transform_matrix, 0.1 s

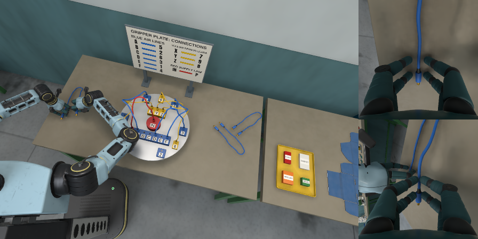R 535 -21 848, 13 68 -72, 15 -73 -66, 1, tips 18 -7 130, 19 11 130, -19 12 129, -19 -10 129. L 535 80 795, 0 0 -100, -17 -98 0, 21, tips 18 18 131, 19 -19 131, -19 -20 131, -19 19 131. Base. Camera -50 -514 1939, 41 -8 -91, -5 -100 7
right matrix: 0.980 0.151 0.126 0.535 0.025 -0.733 0.680 -0.021 0.195 -0.663 -0.722 0.848; gripper: 0.001; thumb: 0.018 -0.007 0.130; index: 0.019 0.011 0.130; middle: -0.019 0.012 0.129; ring: -0.019 -0.010 0.129
left matrix: 0.985 -0.173 0.005 0.535 -0.173 -0.985 -0.002 0.080 0.005 0.002 -1.000 0.795; gripper: 0.021; thumb: 0.018 0.018 0.131; index: 0.019 -0.019 0.131; middle: -0.019 -0.020 0.131; ring: -0.019 0.019 0.131
base: 0.000 0.000 0.000

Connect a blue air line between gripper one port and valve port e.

right matrix: 0.981 0.151 0.126 0.535 0.025 -0.733 0.680 -0.021 0.195 -0.664 -0.722 0.848; gripper: 0.000; thumb: 0.018 0.014 0.117; index: 0.019 -0.020 0.110; middle: -0.019 -0.015 0.112; ring: -0.019 0.017 0.111
left matrix: 0.985 -0.172 0.001 0.534 -0.172 -0.985 0.000 0.081 0.001 0.000 -1.000 0.788; gripper: 0.012; thumb: 0.018 0.012 0.131; index: 0.019 -0.014 0.131; middle: -0.019 -0.015 0.131; ring: -0.019 0.014 0.131
